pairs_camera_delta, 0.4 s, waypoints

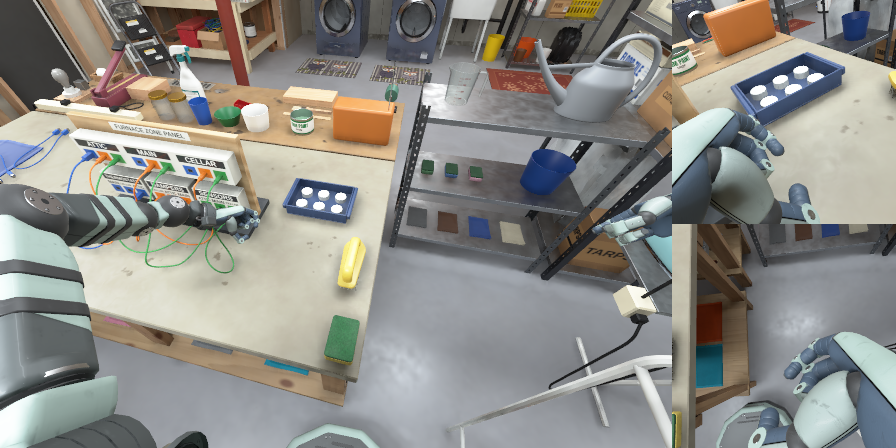R 397 13 427, -81 43 40, 47 8 88, 20, tips 14 17 90, 14 62 91, 5 37 63, -8 34 55. L -221 25 749, 53 70 48, -36 70 -62, 20, tips 14 -17 90, 14 -62 92, 5 -36 62, -8 -34 55. Base. Head 10 49. Camera 678, 0 -66 -75

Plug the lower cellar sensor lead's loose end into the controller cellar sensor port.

R: position x=-1 y=-1 z=+0 rotation rx=+0.0 ry=+0.0 rz=+0.0 grip=+1 thumb thumb_x=+0 thumb_y=+0 thumb_z=+0 index index_x=+0 index_y=+0 index_z=+0 middle middle_x=+0 middle_y=+0 middle_z=+0 ring ring_x=+0 ring_y=+0 ring_z=+0 | L: position x=-1 y=+0 z=+1 rotation rx=+0.0 ry=+0.1 rz=-0.1 grip=-1 thumb thumb_x=+0 thumb_y=+0 thumb_z=+0 index index_x=+0 index_y=+0 index_z=+0 middle middle_x=+0 middle_y=+0 middle_z=+0 ring ring_x=+0 ring_y=+0 ring_z=+0 | base forward=-1 left=+32 turn_left=-0.3
